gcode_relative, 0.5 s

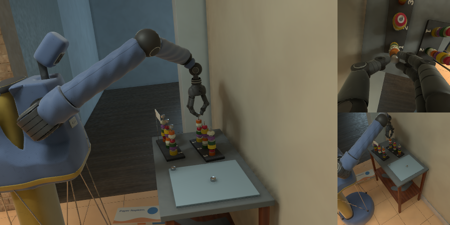R 822 213 203, 1 -1 -100, -97 -25 0, 13, tips 0 -19 176, 15 17 177, -15 16 177. Base. Camera 556 -1370 736, 5 95 -31, 99 -8 -9

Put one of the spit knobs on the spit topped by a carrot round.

G91 G1 X-0.6 Y-1.4 Z-0.6 A0.3 B-0.3 C-55.5 S0.0
